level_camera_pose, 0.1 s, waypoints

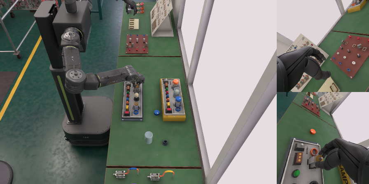R -2 1028 1009, 0 100 0, 56 1 83, 18, tips 13 20 105, 20 51 106, 5 51 105, -8 36 49, -18 35 44. L -49 899 1655, 0 100 0, -96 0 26, 36, tips 13 -15 105, 20 -64 106, 6 -64 105, -9 -34 55, -18 -33 50. Base. Camera 1090, 0 74 68, 100 -1 0
R500757502500600500556501583018t500500500i500500500m500500500r500500500l500500500 L488725664500600500404500526036t500500500i500500500m500500500r500500500l500500500 B500500500

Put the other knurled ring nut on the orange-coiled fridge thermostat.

R500757502499600500578501563003t500509498i499496499m501495498r500499501l501499501 L488725664500600500404500526037t499501500 B500499500
